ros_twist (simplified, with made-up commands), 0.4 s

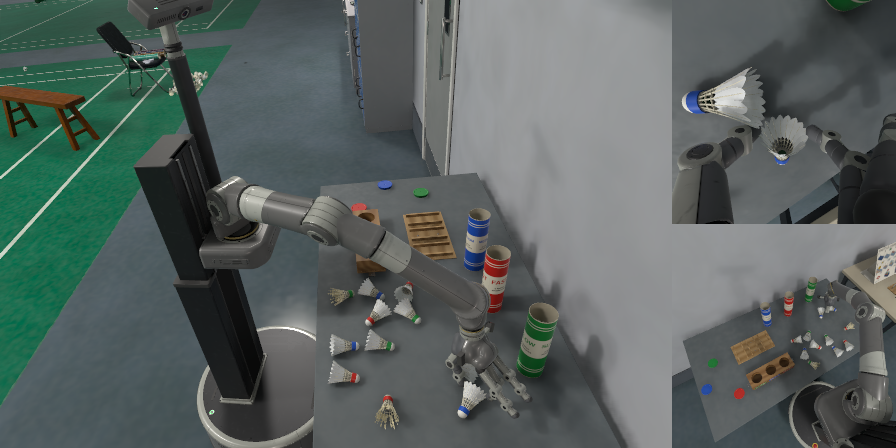R 762 -335 42, 11 -20 -97, 78 -59 21, 61, tips 0 -43 176, 30 125 157, 0 40 179, -30 121 160. Base. Camera 580 -1069 1133, -16 79 -59, 99 12 -9

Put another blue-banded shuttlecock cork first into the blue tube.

twist: {linear: {x: -0.001, y: 0.001, z: -0.001}, angular: {x: 0.00, y: 0.00, z: 0.00}}
gripper: {position: 0.045}
thumb: {thumb_x: 0.000, thumb_y: -0.010, thumb_z: -0.002}
index: {index_x: 0.000, index_y: -0.015, index_z: 0.014}
middle: {middle_x: 0.000, middle_y: 0.000, middle_z: -0.004}
ring: {ring_x: 0.000, ring_y: -0.019, ring_z: 0.017}
cmd_vel: {linear: {x: 0.000, y: 0.000}, angular: {z: 0.000}}
